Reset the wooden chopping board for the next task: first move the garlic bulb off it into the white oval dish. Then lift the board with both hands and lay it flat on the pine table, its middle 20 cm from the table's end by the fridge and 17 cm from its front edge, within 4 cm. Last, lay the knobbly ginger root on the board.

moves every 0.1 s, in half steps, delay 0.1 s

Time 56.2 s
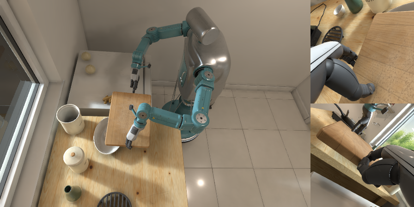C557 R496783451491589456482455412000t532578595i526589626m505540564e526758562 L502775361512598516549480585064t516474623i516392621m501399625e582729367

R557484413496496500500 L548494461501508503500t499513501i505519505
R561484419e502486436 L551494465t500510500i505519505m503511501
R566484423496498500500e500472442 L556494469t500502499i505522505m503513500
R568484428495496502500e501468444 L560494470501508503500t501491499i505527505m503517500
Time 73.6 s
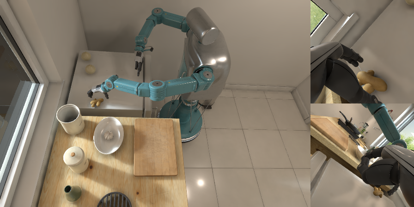C557 R501781491493588454487453413000t532578595i529610622m505540564e533743600 L439795442500600500600500492092t515507624i521400626m504400626e529730414

L490496487500470500500
L492496488500474500500
L493496491500480500500
L494498493498486499500
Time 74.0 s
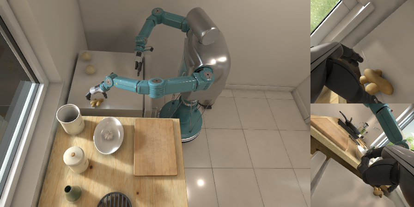C557 R501781491493588454487453413000t532578595i529610622m505540564e533743600 L437794440500600500599500511092t515507624i521400626m504400626e528729418

L497500497498492499500
L498500499500496500500
hold
L500500500
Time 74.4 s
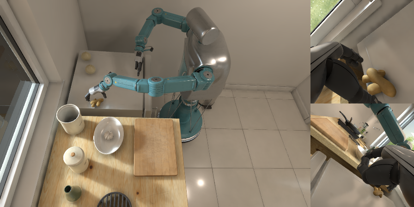C557 R500781491493588454487453413000t532578595i529610622m505540564e533743600 L436794439500600500598500520092t515507624i521400626m504400626e527729420

hold
hold
L496504498
L492512499500502500500
L492526499
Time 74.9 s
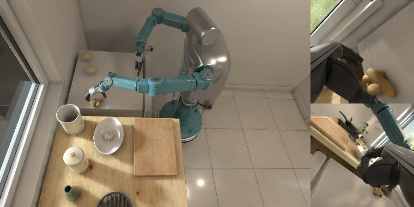C557 R501781491493588454487453413000t532578595i529610622m505540564e533743600 L436794438500600500598500521092t515507624i521400626m504400626e527729420

L492538499500504500500
L494542500
L496538500
L500530500
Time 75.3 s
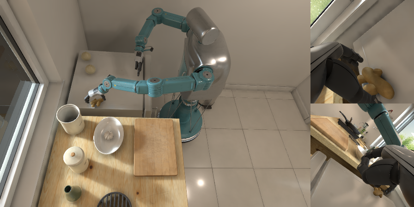C557 R501781491493588454487453413000t532578595i529610622m505540564e533743600 L434800438500600500598500518092t515507624i521400626m504400626e526735423

L502524501
L500514500
hold
hold
